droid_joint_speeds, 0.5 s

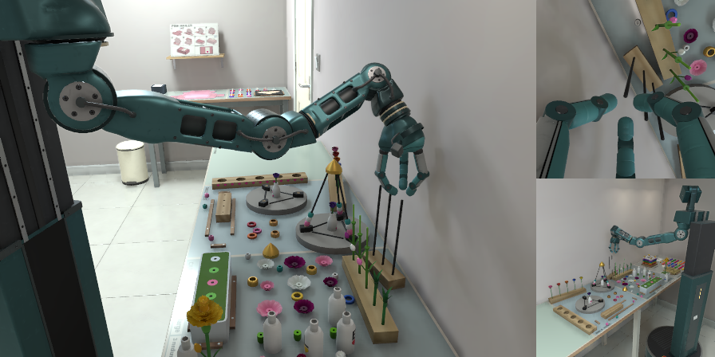R joints -36 66 50 -40 -95 -115, 624 306 258, 10 4 -99, -79 61 -5, 22, tips 0 -20 153, 16 9 153, -17 10 153. Torso joints 674. Base. Camera 549 -587 620, -24 90 -36, 97 24 -3

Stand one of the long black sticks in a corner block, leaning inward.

[0.01, -0.07, 0.02, 0.01, 0.04, 0.03, 0.85, 0.000, 0.000, 0.000, 0.000, 0.000, 0.000, 0.000, 0.000, 0.000, 0.001, 0.000, 0.000, 0.000]
